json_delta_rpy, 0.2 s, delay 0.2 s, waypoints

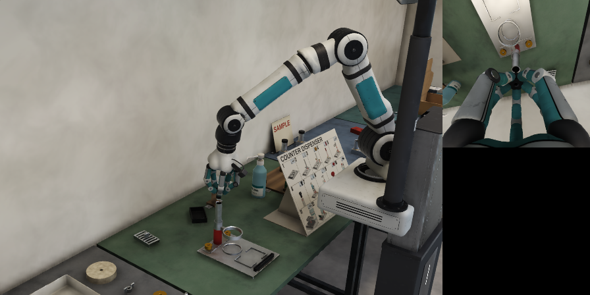R 435 367 217, 15 -4 -99, 94 32 13, 19, tips 0 -17 146, 17 -6 146, 10 14 146, -10 15 147, -17 -5 146. Base. Camera -439 1542 943, 55 -75 -37, -79 -61 3

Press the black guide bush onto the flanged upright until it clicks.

{"arm": {"position": {"x": -0.1, "y": 0.5, "z": -10.1}, "rotation": {"roll": 0.3, "pitch": 1.9, "yaw": 0.0}, "grip": 0.03, "thumb": {"thumb_x": 0.0, "thumb_y": 16.5, "thumb_z": -9.6}, "index": {"index_x": -21.2, "index_y": 7.1, "index_z": -13.2}, "middle": {"middle_x": -13.5, "middle_y": -16.8, "middle_z": -12.4}, "ring": {"ring_x": 16.0, "ring_y": -19.0, "ring_z": -15.0}, "little": {"little_x": 20.7, "little_y": 3.3, "little_z": -12.8}}, "base": {"forward": -0.3, "left": 0.7, "turn_left": 0.0}}
